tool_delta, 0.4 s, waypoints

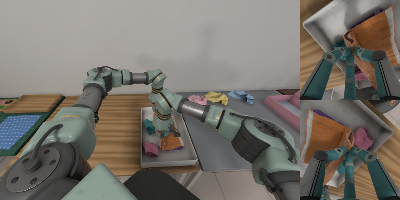R 56 514 336, -2 100 0, -99 -2 -10, 2, tips 0 -16 147, 6 2 148, -3 0 148. L 37 525 537, -1 100 0, 99 1 10, 1, tips 0 16 147, 7 -1 148, -3 -1 148. Base. Head 37 39. Camera 1440, 0 63 77, 100 0 0

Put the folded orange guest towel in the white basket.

R505407525479500500516t500519490i475488482m525487480 L495588522521501500516t500481490i475512482m525514480 B500500500 E500500
